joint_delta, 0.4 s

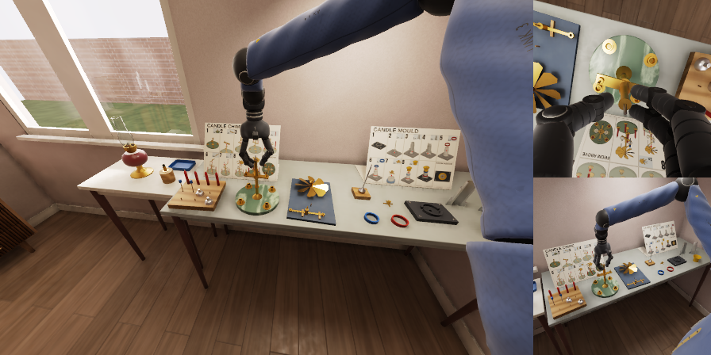R joints 131 16 -128 96 -62 37 82, 793 -53 1007, -1 -1 -100, 11 99 -1, 21, tips 0 -23 177, 15 21 178, -15 21 178. Torso joints 541. Base. Head -7 34. Camera 144 -15 1375, 82 -10 -57, -12 -99 0

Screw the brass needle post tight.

R538467435508584529063499t500500500i500500500m500500500 T499 B500500500
